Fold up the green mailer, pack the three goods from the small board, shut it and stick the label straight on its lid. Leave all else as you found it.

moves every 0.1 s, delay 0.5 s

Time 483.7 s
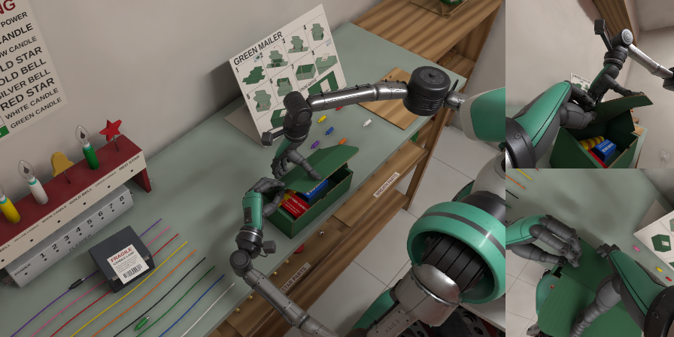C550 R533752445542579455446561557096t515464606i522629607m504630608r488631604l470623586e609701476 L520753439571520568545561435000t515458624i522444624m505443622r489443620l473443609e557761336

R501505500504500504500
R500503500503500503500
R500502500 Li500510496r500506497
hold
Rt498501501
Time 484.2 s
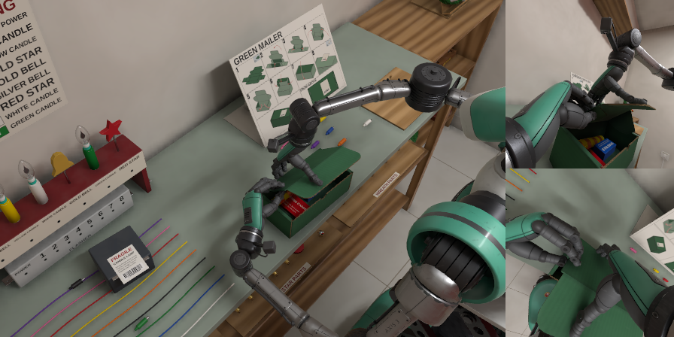C550 R533754445538584461442554561096t516463606i522629607m504630608r488631604l470623586e610701479 L520753439571521567545561435000t515458624i522445624m505443622r489442620l473443609e557761336

Rt497501501
R500501500501500501500
R499502500503501502500 L498498501
R498503500504502504500
R498504500504502504500
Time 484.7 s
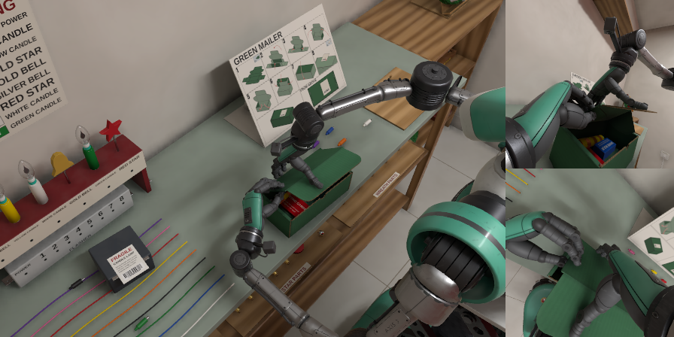C550 R533755445535586464440550562096t516463606i522629607m504630608r488631604l470623586e611701480 L520754439571521567545561435000t514458624i520445624m505443622r488441619l473443609e557761336

R499504501504501504500
R500505501504501503500 L499497500
R500505501504500503500t499501501
R500506501503500503500 Lt506470484
R500505501503500503500
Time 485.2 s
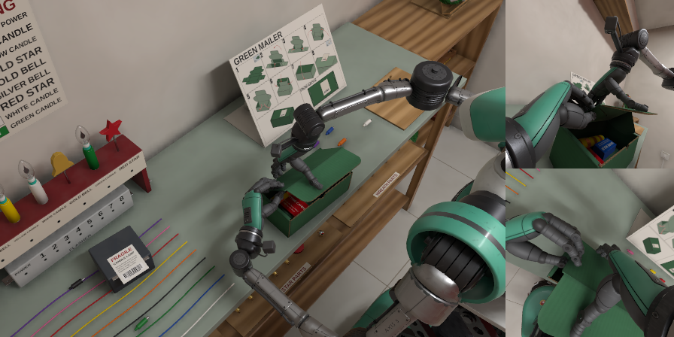C550 R532756445532588465440547565096t515463606i522629607m504630608r488631604l470623586e611701480 L520754439571521567545561435000t514458624i520445624m505443622r488441619l473443609e557761336

Lr501506497
Rt500501501 Li499509497
L499498500
Lt506470485r500506498
Ri500498503m500497503r500497503l501496504 Lm500508496r500505498
